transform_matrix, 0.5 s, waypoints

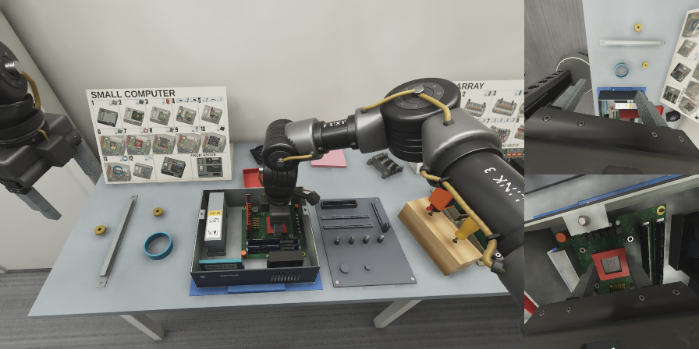R 519 -65 29, 0 0 -100, -100 1 0, 53. L 430 311 306, 0 0 -100, 97 -23 0, 87. Base. Head -3 47. Camera 130 -4 649, 68 -4 -73, -5 -100 0
right matrix: -0.009 -1.000 -0.002 0.519 -1.000 0.009 0.000 -0.065 0.000 0.002 -1.000 0.029; gripper: 0.053
left matrix: 0.230 0.973 0.000 0.430 0.973 -0.230 -0.001 0.311 -0.001 0.001 -1.000 0.306; gripper: 0.087
base: 0.000 0.000 0.000
head: -0.051 0.819

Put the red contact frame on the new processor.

right matrix: -0.019 -1.000 0.000 0.520 -1.000 0.019 0.000 -0.064 0.000 0.000 -1.000 0.023; gripper: 0.045
left matrix: 0.230 0.973 0.001 0.430 0.973 -0.230 -0.001 0.311 -0.001 0.001 -1.000 0.307
base: 0.000 0.000 0.001
head: -0.049 0.821
